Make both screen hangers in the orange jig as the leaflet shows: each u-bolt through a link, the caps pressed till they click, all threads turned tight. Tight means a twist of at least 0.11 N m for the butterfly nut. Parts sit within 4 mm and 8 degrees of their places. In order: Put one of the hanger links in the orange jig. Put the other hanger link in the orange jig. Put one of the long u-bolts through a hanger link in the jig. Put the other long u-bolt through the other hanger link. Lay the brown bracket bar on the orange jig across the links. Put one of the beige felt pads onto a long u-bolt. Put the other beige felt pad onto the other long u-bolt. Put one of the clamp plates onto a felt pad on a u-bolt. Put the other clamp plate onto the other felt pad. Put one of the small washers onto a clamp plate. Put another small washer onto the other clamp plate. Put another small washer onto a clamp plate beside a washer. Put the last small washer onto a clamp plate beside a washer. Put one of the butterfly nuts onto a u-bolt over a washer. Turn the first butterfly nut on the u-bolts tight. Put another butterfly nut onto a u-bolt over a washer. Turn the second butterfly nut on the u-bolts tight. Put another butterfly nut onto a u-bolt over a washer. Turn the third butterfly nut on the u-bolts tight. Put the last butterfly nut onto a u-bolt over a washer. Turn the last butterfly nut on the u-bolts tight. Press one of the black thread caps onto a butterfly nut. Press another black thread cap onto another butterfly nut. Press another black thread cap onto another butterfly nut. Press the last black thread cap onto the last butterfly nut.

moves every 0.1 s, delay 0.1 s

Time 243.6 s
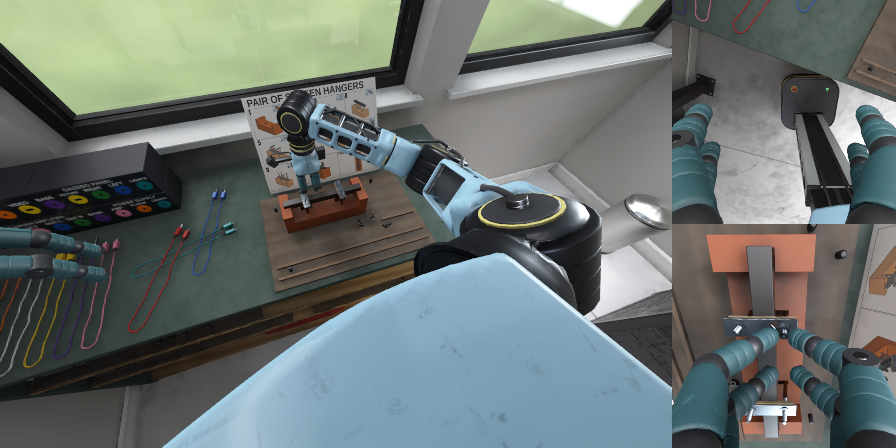C559 R481623359500600500463500593003t519490630i519509629m481513631r481487631e551583332 L415563266500600500580500560112t519566631i519434631m481434631r481566631e389522196 E464558

R506474500500475500500t499500500i500500501e505483508
R515477497500468500500t499498501i500504502
R527485492500458500500t499497501
R538492489500447500500
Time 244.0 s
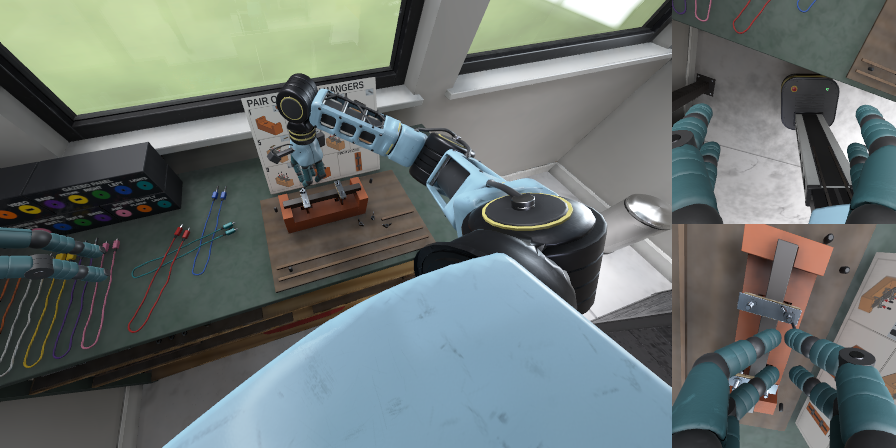C559 R484616359500600501435499576004t518489630i519510630m481512631r481488631e555578334 L415563266500600500580500560112t519566631i519434631m481434631r481566631e389522196 E464558

R545496486499440500500
R548498485499436500500
R549499485499434499500i500501500
R550500485500433499500
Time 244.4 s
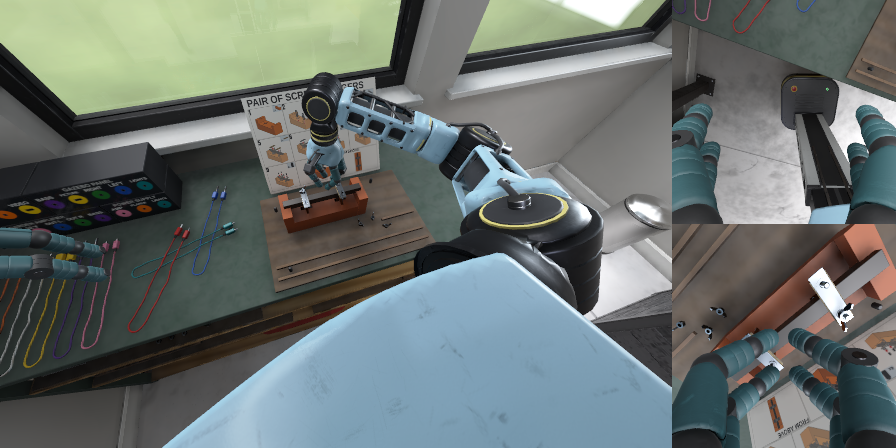C559 R498615355499600500402499521007t518488631i519511631m481512631r481488631e570573332 L415563266500600500580500560112t519566631i519434631m481434631r481566631e389522196 E464558

R550500484500433499500
R550500484500433499500
R550505484500433499500
R550513484500433499500
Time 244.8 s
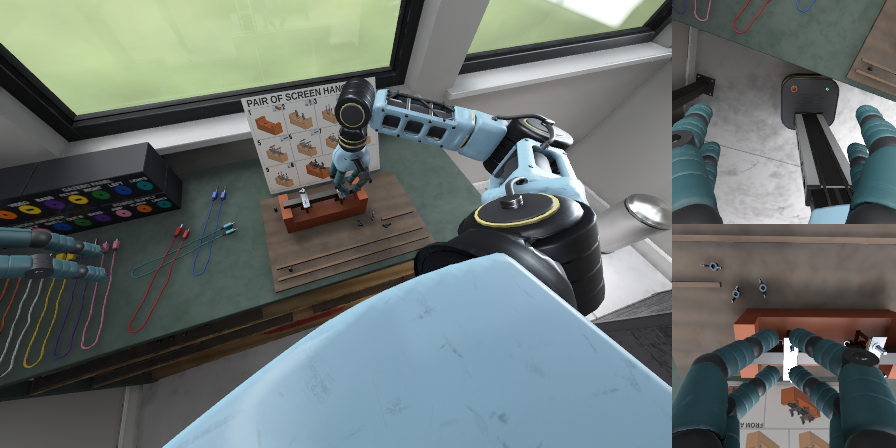C559 R513615351499600501413500451008t518488631i519512631m481512631r481488631e586564326 L415563266500600500580500560112t519566631i519434631m481434631r481566631e388522196 E464558

R549526484499434499500
R548539485499435499500
R546547485499437499500
R544550486500440500500
